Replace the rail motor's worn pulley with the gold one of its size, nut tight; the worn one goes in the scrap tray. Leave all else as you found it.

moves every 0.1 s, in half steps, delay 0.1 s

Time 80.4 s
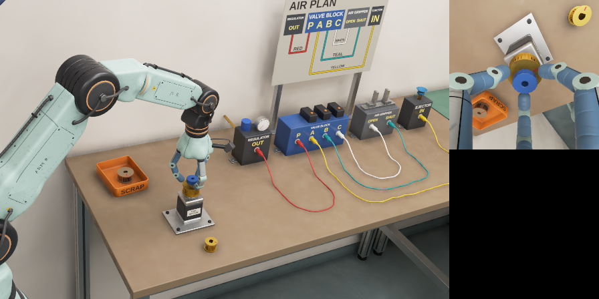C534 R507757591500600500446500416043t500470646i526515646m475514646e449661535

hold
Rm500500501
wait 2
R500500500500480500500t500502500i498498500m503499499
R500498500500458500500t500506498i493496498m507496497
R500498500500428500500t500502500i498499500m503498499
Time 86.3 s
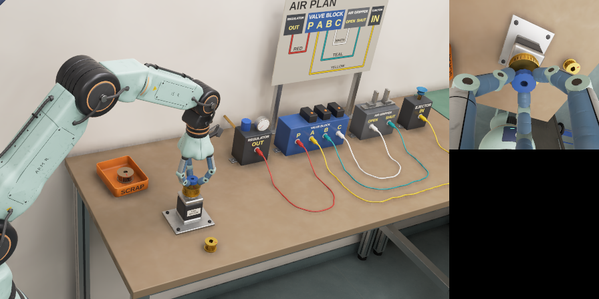C534 R507757591500600500525500403026t500479646i518510646m483510645e449661535

R500500500500598500500
R499500502500580500500
R500498500500554500500t500512495i485490492m514491493
R500498500500526500500t500504499i494496498m505497498
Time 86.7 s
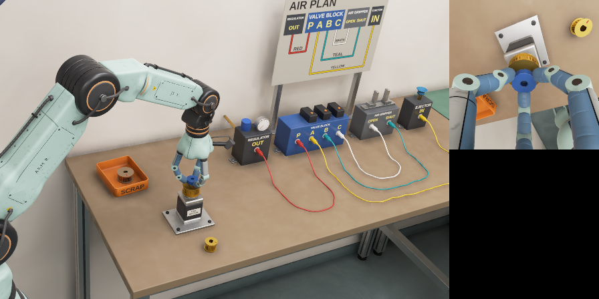C534 R507757591500600500457500410025t500479646i518510645m483510645e449661535

R500500500500508500500t500499500i501501500m499501500
Rt500497500i502502500m497501500
R500500500t500495500i504502500m496502500
Rt500494500i506504500m494503501
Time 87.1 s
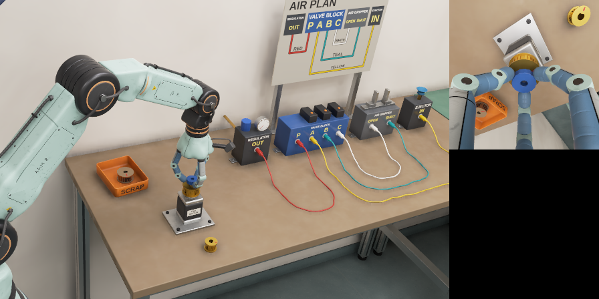C534 R507757591500600500446500416031t500476646i520512646m480511645e449661535

hold
hold
Rm498501500
hold
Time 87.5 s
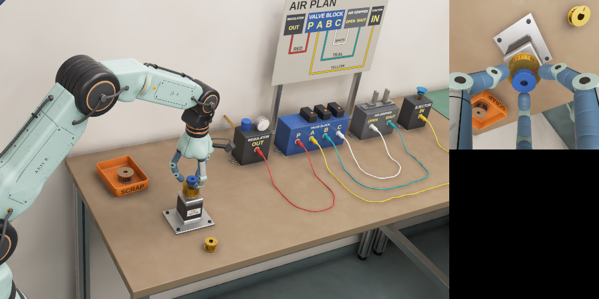C534 R507757591500600500446500416042t500471646i525515646m475514646e449661535

hold
R500500500500482500500
R500500500500458500500
R500500500500428500500
R500500500500404500500
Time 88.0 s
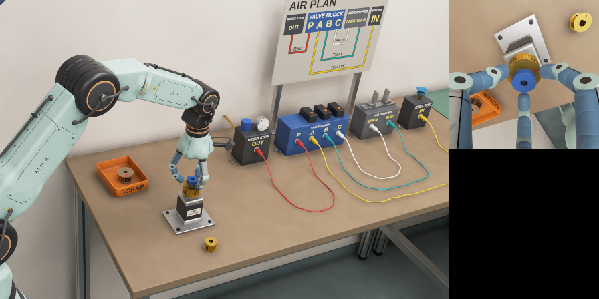C534 R507757591500600500460500409043t500471646i526515646m475515646e449661535

R500500500500394500500
R500500500500394500500
R500500500501394498500
R500500500501390498500
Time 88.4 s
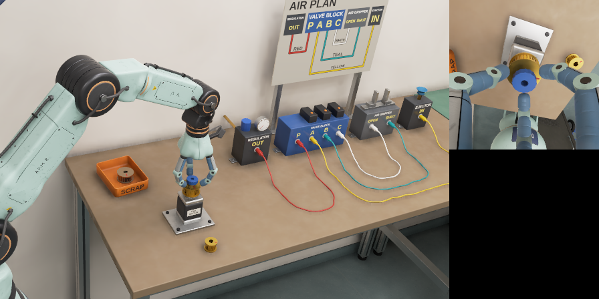C534 R507757591500600500534500406043t500471646i526515646m475515646e449661535

R500500500498390499500
R500500500498394499500
R500500500500394500500
R500500500500394500500
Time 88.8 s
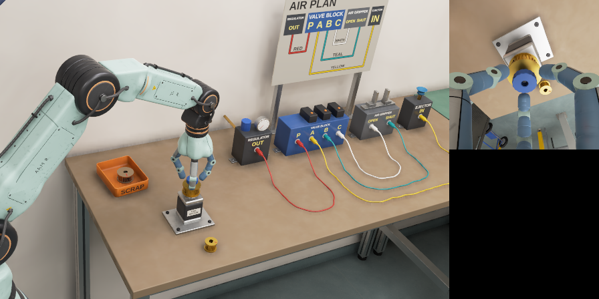C534 R507757591500600500593500462043t500471646i526515646m475515646e449661535

R500500500500394500500
R500500500500392500500
R500500500498394499500
R500500500498392499500
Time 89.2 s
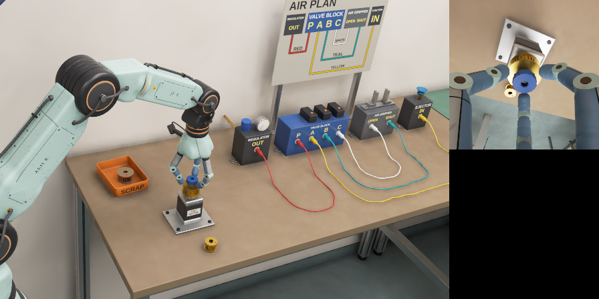C534 R507757591500600500591500542043t500471646i526515646m475515646e449661534

R500500500500390500500
R500500500500394500500
R500500500501394498500
R500500500501394498500
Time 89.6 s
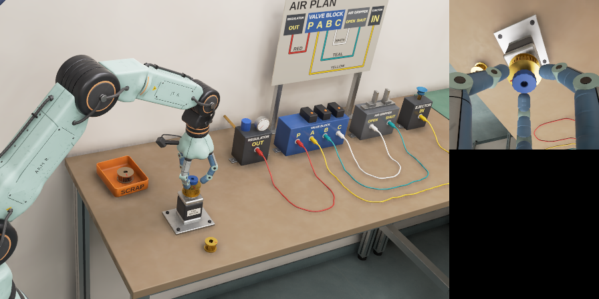C534 R507757591500600500531500595043t500471646i526515646m475515646e449661535

R500500500498392499500
R500500500498394499500
R499500502498392499500
R500500500500394500500t500504500i497498500m504498500
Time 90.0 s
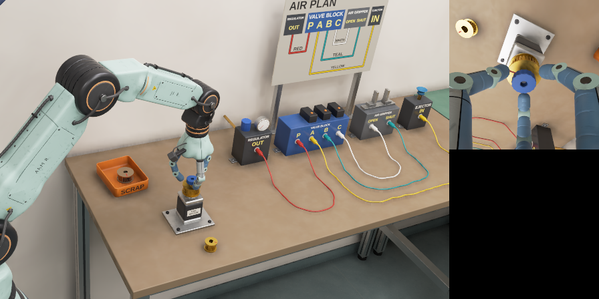C534 R507757591500600500453500588043t500471646i526515646m475515646e449661535

R500500500500414500500
R500500500501438498500t500504500i497498500
R500500500501462498500t500504500i497498500m503498500
R500500500500478500500t500504500i497498500m503498500
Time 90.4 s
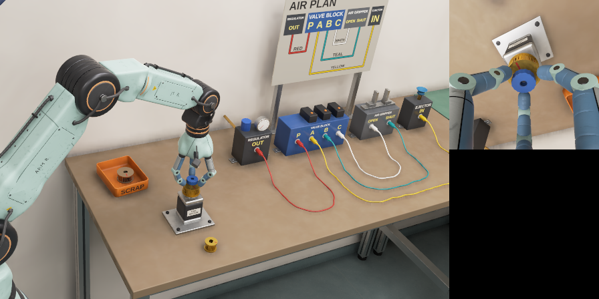C534 R507757591500600500407500538035t500475646i523513646m478513646e449661534

Ri497498500m503498500
Rt500501500i499500500m501500500
R500500500500518500500t500507497i492495496m508495496
R500500500500540500500t500515493i483490490m518489490
